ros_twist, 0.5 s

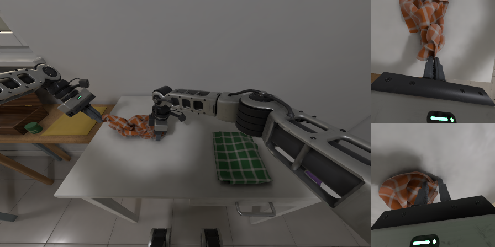R 481 126 157, -4 24 -97, -98 -20 -1, 25. L 509 366 234, -4 -47 -88, -100 10 0, 3. Base. Head 0 45. Camera 121 0 594, 71 0 -71, 0 -100 0

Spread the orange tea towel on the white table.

right_twist: {linear: {x: 0.030, y: 0.005, z: 0.000}, angular: {x: 0.00, y: 0.00, z: -0.01}}
right_gripper: {position: 0.007}
left_twist: {linear: {x: 0.000, y: 0.000, z: 0.000}, angular: {x: 0.00, y: 0.00, z: 0.00}}
left_gripper: {position: 0.004}
cmd_vel: {linear: {x: 0.000, y: 0.000}, angular: {z: 0.000}}
head: {pan: 0.00, tilt: 0.00}
